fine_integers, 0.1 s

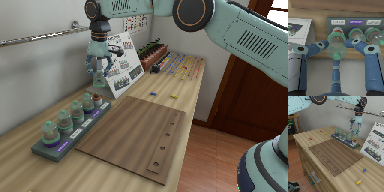R 673 -136 169, 2 -1 -100, 46 89 0, 39, tips 0 -26 146, 25 15 146, -24 14 146. Base. Camera 279 454 481, 26 -83 -49, -93 -35 11
67273,-13581,16886,7352,30302,-18,3865,0,-2552,14621,2485,1454,14633,-2377,1417,14605,0,0,0

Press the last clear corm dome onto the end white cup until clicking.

68669,-12835,15341,7335,30228,32,2396,0,-1043,13996,439,299,13686,-461,292,13675,-4,-3,-1
